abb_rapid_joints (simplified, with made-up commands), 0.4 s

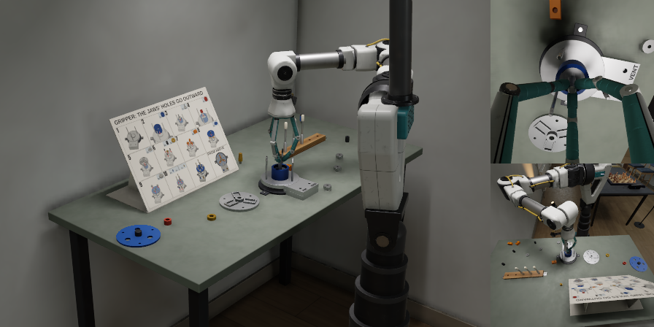R joints 94 86 -92 114 -91 88 69, 402 -390 98, 0 0 -100, -77 64 0, 7, tips 0 -10 199, 9 5 199, -9 5 200. Torso joints 300. Base. Camera -204 1749 1043, 29 -87 -40, -95 -32 1
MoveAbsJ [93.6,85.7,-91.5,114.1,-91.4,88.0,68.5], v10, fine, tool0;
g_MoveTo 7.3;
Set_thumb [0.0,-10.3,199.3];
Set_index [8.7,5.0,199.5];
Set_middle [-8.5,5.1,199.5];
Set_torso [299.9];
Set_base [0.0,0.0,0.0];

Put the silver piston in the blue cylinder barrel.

MoveAbsJ [92.4,85.6,-92.1,114.0,-92.2,86.4,68.6], v30, fine, tool0;
g_MoveTo 0.0;
Set_thumb [0.0,-2.6,197.0];
Set_index [-1.6,-0.6,195.5];
Set_middle [0.8,-0.4,195.6];
